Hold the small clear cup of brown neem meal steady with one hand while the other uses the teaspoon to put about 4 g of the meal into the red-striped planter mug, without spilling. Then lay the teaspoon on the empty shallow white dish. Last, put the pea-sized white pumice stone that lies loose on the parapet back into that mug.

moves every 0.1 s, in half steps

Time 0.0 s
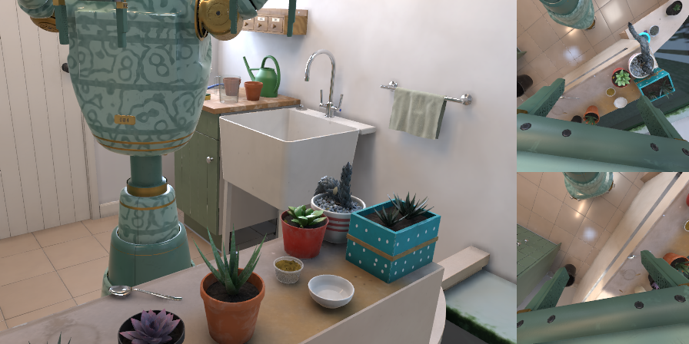C519 R422518487499600500599501487110e357468519 L506509506500600499599500488110e538451572

hold
hold
L501500496497500500500
L502500489493500502500
L505500483489498506500e509512505
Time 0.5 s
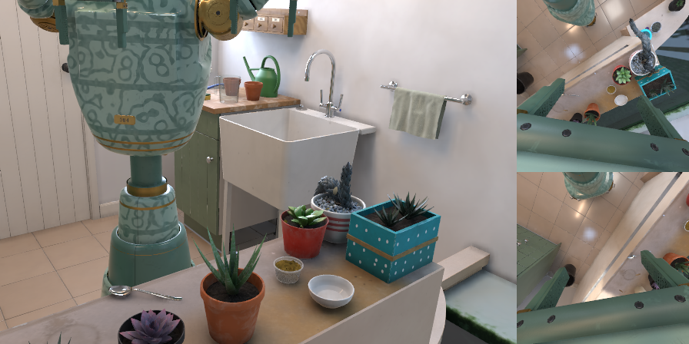C519 R422518487499600500599501487110e357468519 L506509504499600496599501488110e539452571

R499498502 L507500474485498508500e512514508
L509500465479498508500e516520509
L510498455472496510500e520526510
L511496448468496512500e523532510
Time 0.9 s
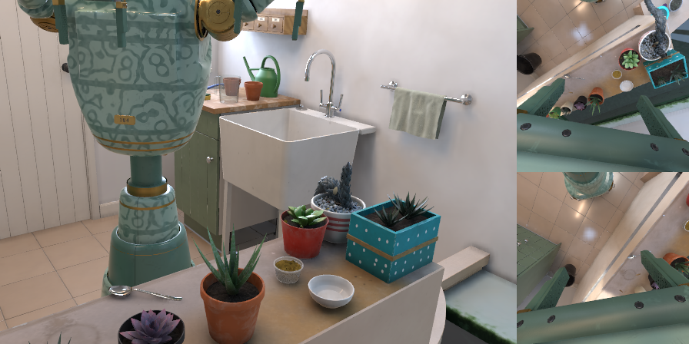C519 R421517487499600500599501487110e357468519 L508509497493598481599506489110e542457573

L513494440465498512500e525536508
L516490434460500512500e526542507
L517482427455502511500e529548507
L516476421451502513500e528552501
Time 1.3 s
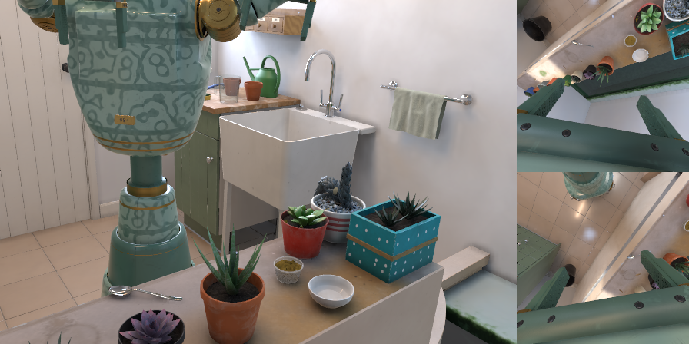C519 R421517487499600500599501487110e357468519 L512506480482585451598513486110e548465574

L515468417447504512500e528556498
L510458416441506509500e527560494
L505450416437508508500e525564490
L499440419432510507500e520566483
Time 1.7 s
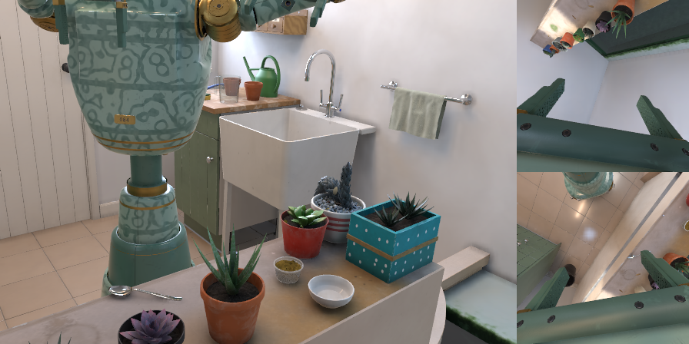C519 R421517487499600500599501487110e357468519 L514497462473555421596512475110e554479572

L491430425431512506500
L479420433426516502500
L464410447423518499500
L451406465420522497500
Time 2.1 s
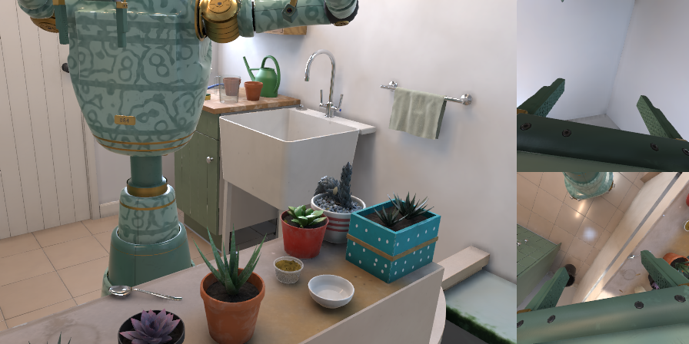C519 R422517487499600500599501487110e357468519 L509479449461506408592495461110e557493565

L441404482417522491500
L436408500415520481500
Re500500500 L436422513413516469500e489540445
L440440519414508456500e487526448
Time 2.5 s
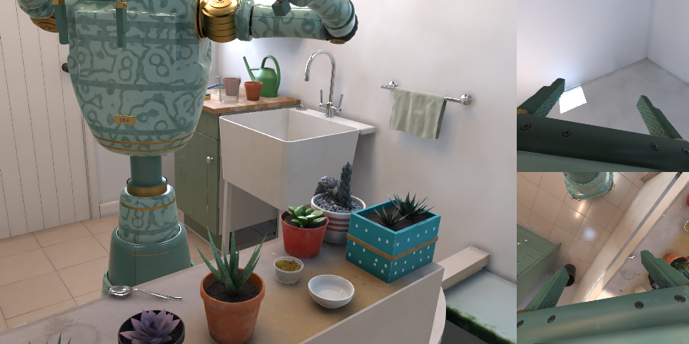C519 R421517487499600500599501487110e357468519 L497464448448466422583460462110e555504554

L437456530412502446500e487514451
L430480537411500440500e486508456
L423496545410500439500e485506457
L418516548410504439500e485502460
